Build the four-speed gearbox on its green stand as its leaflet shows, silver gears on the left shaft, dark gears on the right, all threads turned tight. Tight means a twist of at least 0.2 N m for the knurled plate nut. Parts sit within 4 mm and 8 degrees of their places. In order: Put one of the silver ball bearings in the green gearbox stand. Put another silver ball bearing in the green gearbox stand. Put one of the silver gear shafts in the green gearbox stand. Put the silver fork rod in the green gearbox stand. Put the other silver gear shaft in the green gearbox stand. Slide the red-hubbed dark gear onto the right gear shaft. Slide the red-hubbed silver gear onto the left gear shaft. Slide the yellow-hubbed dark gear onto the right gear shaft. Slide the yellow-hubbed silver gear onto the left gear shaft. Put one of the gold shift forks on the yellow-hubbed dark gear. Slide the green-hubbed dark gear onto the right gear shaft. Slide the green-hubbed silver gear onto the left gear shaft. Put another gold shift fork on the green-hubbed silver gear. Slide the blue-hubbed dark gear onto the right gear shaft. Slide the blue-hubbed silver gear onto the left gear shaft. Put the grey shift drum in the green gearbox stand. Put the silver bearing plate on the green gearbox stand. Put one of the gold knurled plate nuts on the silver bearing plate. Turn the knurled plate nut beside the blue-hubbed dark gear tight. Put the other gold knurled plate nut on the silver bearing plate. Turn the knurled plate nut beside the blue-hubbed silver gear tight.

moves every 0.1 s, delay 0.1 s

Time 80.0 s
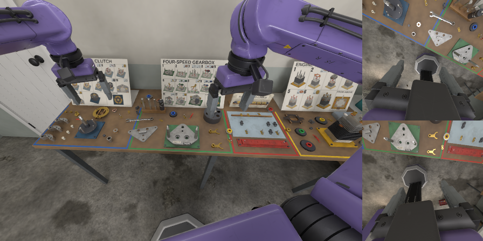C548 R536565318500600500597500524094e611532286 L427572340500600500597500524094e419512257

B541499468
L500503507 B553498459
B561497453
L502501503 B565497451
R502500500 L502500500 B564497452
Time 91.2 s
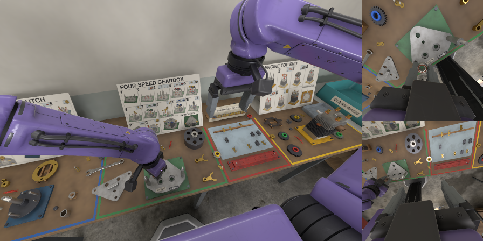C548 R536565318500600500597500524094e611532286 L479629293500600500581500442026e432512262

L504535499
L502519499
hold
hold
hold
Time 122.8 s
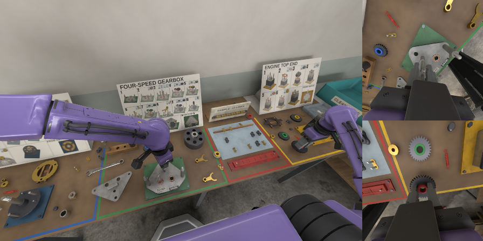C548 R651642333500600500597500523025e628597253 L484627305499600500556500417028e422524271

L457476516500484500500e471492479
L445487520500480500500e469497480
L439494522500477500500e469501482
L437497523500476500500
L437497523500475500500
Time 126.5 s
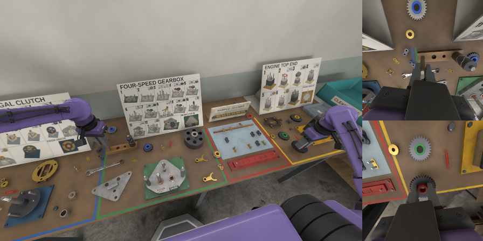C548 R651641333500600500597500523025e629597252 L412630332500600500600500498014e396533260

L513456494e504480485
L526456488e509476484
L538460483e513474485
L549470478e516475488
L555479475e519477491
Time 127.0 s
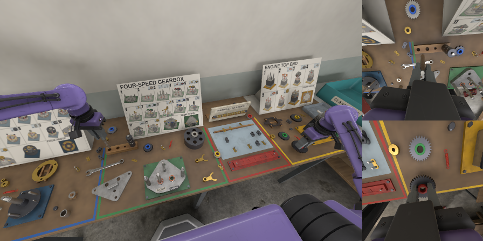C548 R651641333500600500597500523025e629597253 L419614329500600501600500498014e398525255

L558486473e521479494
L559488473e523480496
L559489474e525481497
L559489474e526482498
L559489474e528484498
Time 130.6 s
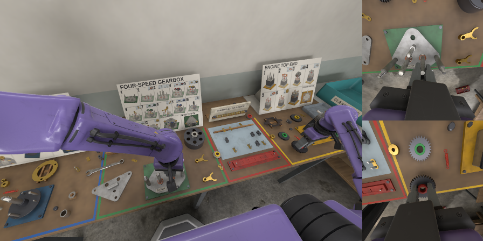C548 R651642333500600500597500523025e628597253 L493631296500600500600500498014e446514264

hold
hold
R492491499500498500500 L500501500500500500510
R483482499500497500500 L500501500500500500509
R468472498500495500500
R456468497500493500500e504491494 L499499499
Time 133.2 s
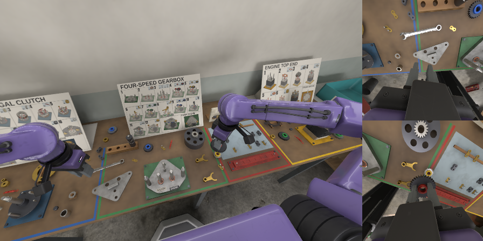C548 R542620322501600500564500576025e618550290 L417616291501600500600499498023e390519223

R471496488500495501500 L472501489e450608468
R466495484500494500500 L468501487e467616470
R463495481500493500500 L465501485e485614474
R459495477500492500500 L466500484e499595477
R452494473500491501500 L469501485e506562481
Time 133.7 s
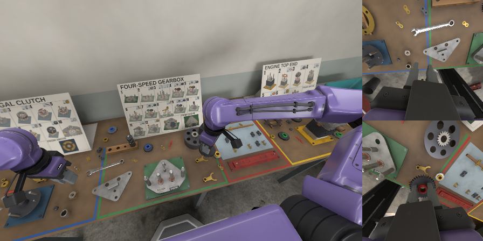C548 R529619316500600500557500582025e608543297 L406616285502600500600498497023e370566209

R446494469500490501500 L476501488e506532485
R442495467500489501500 L485501492e503512490
R442498467499489500500
R444501469499489501500e438490516 L498500499500500501500
R453505473499491501500e446496512
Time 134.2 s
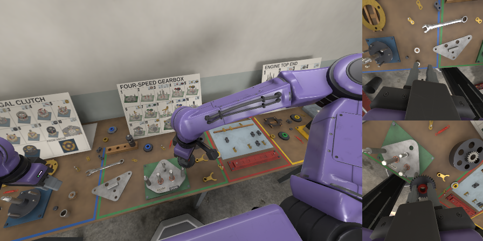C548 R503617302501600500543500590025e579532308 L396616281501600500600499498023e372583203

R470512482e464504510
R486516491500498501500
hold
R500506501
hold
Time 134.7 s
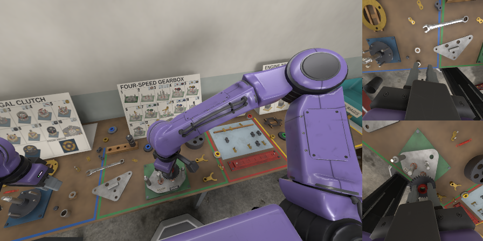C548 R493622296500600499537501593025e569534311 L396617281500600500600500498023e372583203

R500499500
hold
R500499500
R501500501
R501501502501499501500
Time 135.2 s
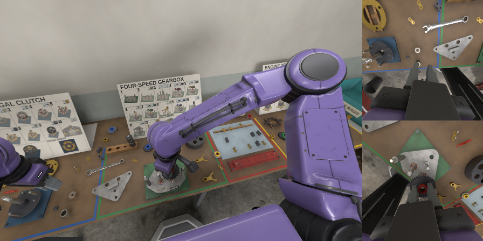C548 R493622296500600499537500593025e569534311 L396617281500600500600500498023e372583203

R501502501
R500503500
R500504500
R500504500
R500504500
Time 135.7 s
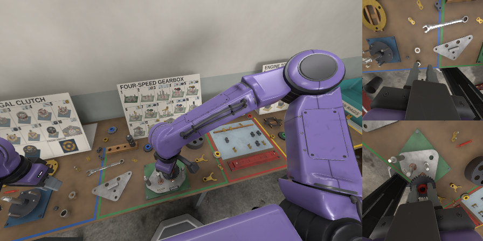C548 R493624296499600500536500593025e569535311 L396617281500600500600500498023e372583203

R500504500
hold
hold
hold
R500509499
R501519499
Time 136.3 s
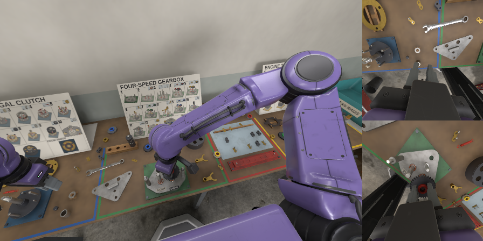C548 R493625296499600500536500593025e568535312 L396617281500600500600500498023e372583203

R501529499e490515508
R501531500500501500500e491519509
R500532500
R501530500
R500523499500500500500
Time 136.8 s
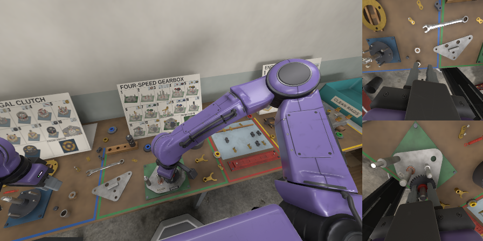C548 R493636296500600500537500593025e564541315 L396617281500600500600500498023e372583203

R500515499
R500507500
hold
R501500500
hold
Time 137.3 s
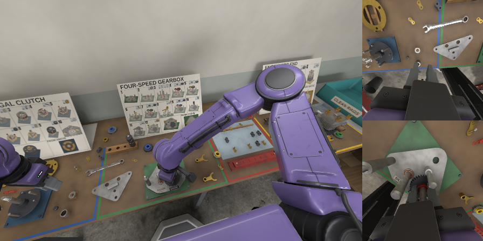C548 R493643296500600500537500593025e562544316 L396617281500600500600500498023e372583203

hold
R500501500500500500510
R500501500500500500508
hold
hold
R500494500
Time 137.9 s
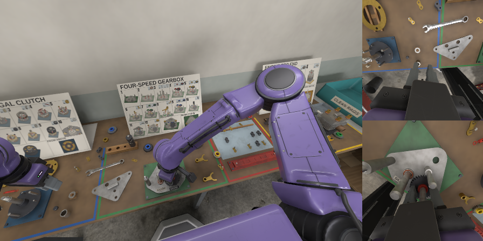C548 R493644296500600500537500593035e562544316 L396617281500600500600500498023e372583203

R500484500
R500470500e511486494
R500456500e515480490
R500447500e517476487
R500444500e516474485
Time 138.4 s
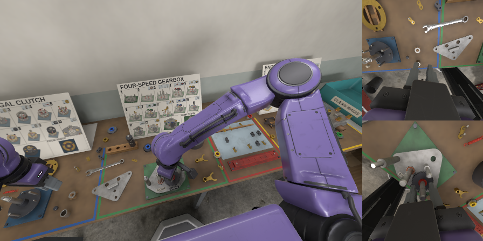C548 R493632296499600500537500593033e565540314 L396616281500600500600500498023e372583203

R500454500e512479487
R500472500e507488492
R500489500499500499500
hold
hold
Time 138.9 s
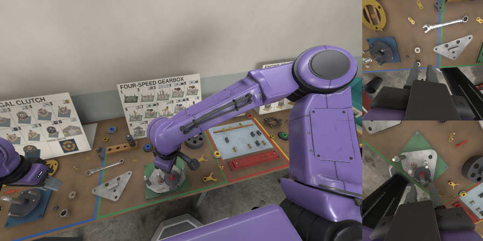C548 R493618296500600500537500593033e570532310 L396617281500600500600500498023e372583203

hold
hold
B500500502
B500500507
B500500516
B500500526
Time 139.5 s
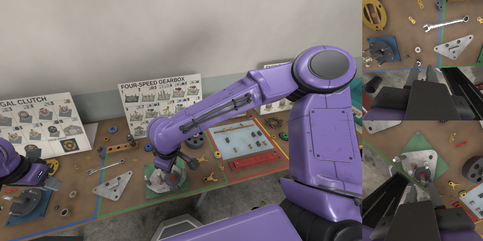C548 R493618296500600500537500593033e570532309 L396616281500600500600500498023e372583203

R499500499 L499500499 B500500535
B500500542
B500500550
L500500499 B500500557
B500500564
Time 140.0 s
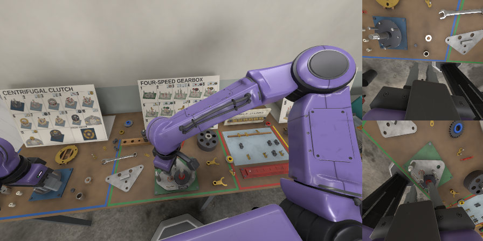C548 R493618296500600500537500593033e572532308 L396616281500600500600500498023e372583205

R499500500 B500500569
B500500575
L500499499 B500500579
L500499499500499500500 B500500583
B500500585
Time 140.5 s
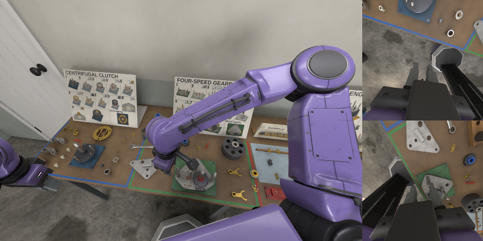C548 R493618296500600500537500593033e572532308 L396616280500600500600500498023e372584206

B500500587
B499500588
B499500589
B500500588
B500500586
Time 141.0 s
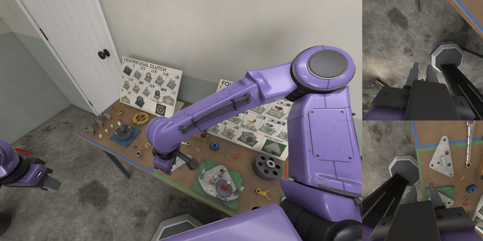C548 R493618296500600500537500593033e570532310 L396616280500600500600500498023e372584203

B500500583
L500500500 B500500580
B500500575
L500500500 B500500570
B500500563
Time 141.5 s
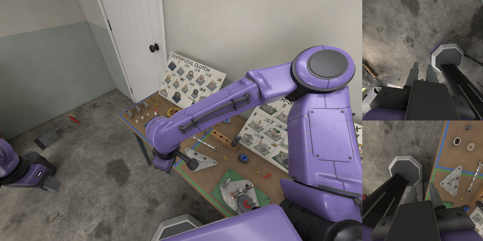C548 R493618296500600500537500593033e570532310 L396616280500600500600500498023e373584202

B500500557
L501500501 B500500550
B500500543
R501500500 B500500534
B500500525
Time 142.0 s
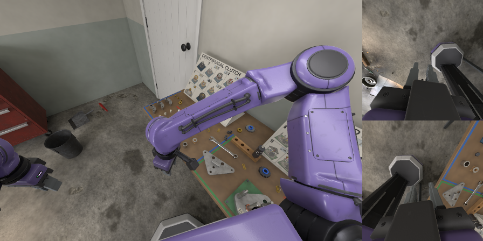C548 R493618296500600500537500593033e570532310 L396617280500600500600500498023e372583203

L501499501 B500500517
L501499501500501500500
R501500500 B495500502
B486500499
B474500500
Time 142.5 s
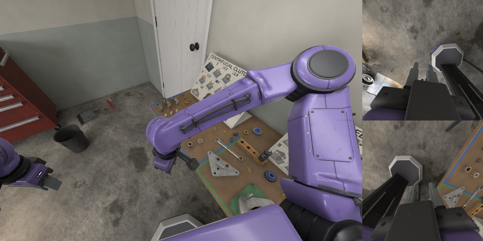C549 R493618296500600499537501593033e570532308 L396617280500600500600500497023e372583201

B462500500
R501498496 B452500500
B443500500
B437500500
B432500500
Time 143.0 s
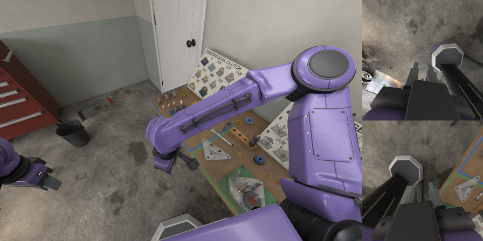C548 R493618296500600499537500593033e569532313 L396616280500600500600500497023e371583206

B430500500
B430500500
B432500500
B436500500
B443500500
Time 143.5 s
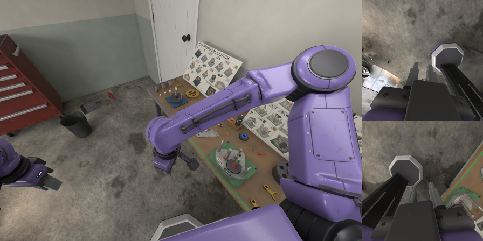C548 R493618296500600500537500593033e569532313 L396616281500600501600500498023e371583206

B451500500
L500501502 B461500500
B473500500
B485500500
B495500497
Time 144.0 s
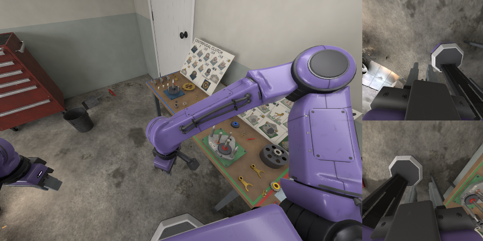C548 R493618297500600500537500593033e569532312 L396616281500600501600500498023e372583205

B500500489
B501500477
L501500501 B500500465
R502499499 B500500454
B500500445
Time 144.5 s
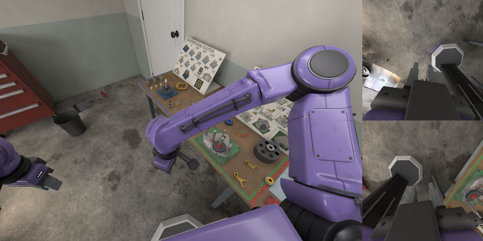C548 R493618296500600500537500593033e569532311 L396617281500600500600500498023e373583201

R501500501 L501500501 B500500436
B500500429
L501499501 B500500423
B500500419
B500500416
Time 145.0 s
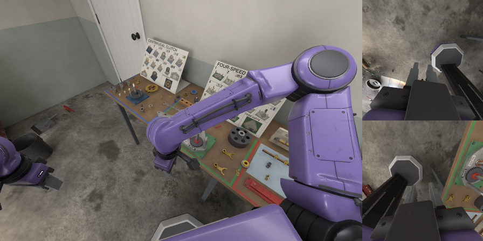C548 R493618296500600500537500593033e570532310 L396616281500600500600500497023e372582203

R501500500 B500500416
B500500417
L500500500 B500500421
B500500425
B500500432
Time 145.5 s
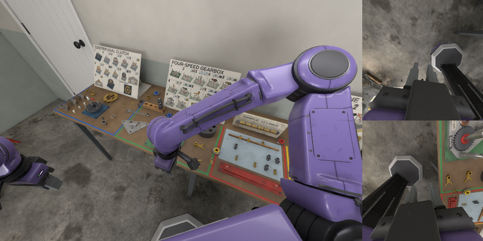C548 R493618296500600500537500593033e570532310 L396616281500600500600500498023e372582203

B500500439
B500500449
L499500499 B500500459
R499500499 B500500470
B500500481
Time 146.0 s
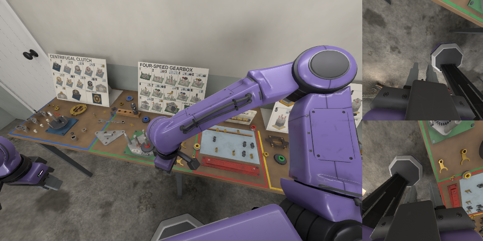C548 R493618296500600500537500593033e569532310 L396616281500600500600500498023e372582202

L500500499
L499500498
hold
L500500499
hold
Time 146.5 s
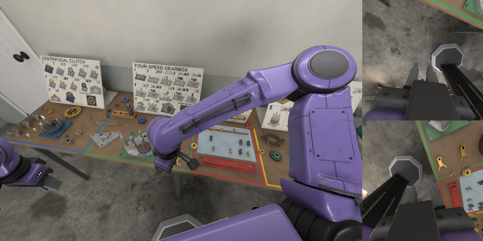C548 R493618296500600500537500593033e570532310 L396616281500600501600500498023e372583203

hold
hold
R510501505501501501507
R521502510501503502500
R537504518502505503500e547508493
R548505524503506504500e561514489
